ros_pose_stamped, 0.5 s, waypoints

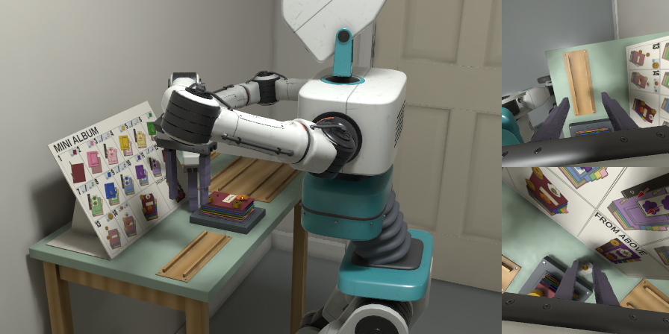R 469 -43 5, 0 -1 -100, 42 -91 1, 30. L 376 188 138, 0 -1 -100, 100 -9 0, 70. Base. Camera -188 1409 728, 30 -88 -36, -95 -32 0
right_pose: {position: {x: 0.4694, y: -0.0427, z: 0.0051}, orientation: {x: 0.977, y: 0.215, z: 0.001, w: 0.005}}
right_gripper: {position: 0.0296}
left_pose: {position: {x: 0.3761, y: 0.1878, z: 0.1377}, orientation: {x: 0.737, y: 0.675, z: -0.001, w: 0.003}}
left_gripper: {position: 0.0695}
base: {forward: 0.0000, left: 0.0000, turn_left: 0.000}

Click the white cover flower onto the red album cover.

right_pose: {position: {x: 0.4605, y: -0.0416, z: 0.0813}, orientation: {x: 0.963, y: 0.271, z: 0.000, w: 0.005}}
right_gripper: {position: 0.0237}
base: {forward: -0.0002, left: 0.0000, turn_left: 0.000}
